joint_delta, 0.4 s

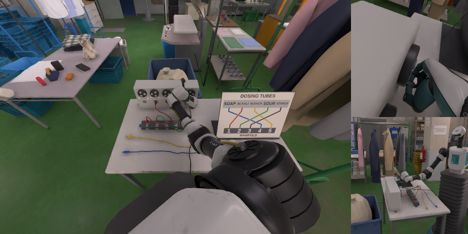R joints 30 18 63 -19 -91 124, 511 -503 884, 38 -11 -92, -57 -81 -14, 2, tips 18 35 106, 19 58 107, 6 45 62, -11 44 55, -22 42 51. Torso joints 408. Base. Head -35 50. Camera 58 -48 1506, 52 -37 -77, -58 -81 0

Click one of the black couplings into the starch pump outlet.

R533493451489504518498t504523485i504479486m500500500r500500500l500500500 B500500500
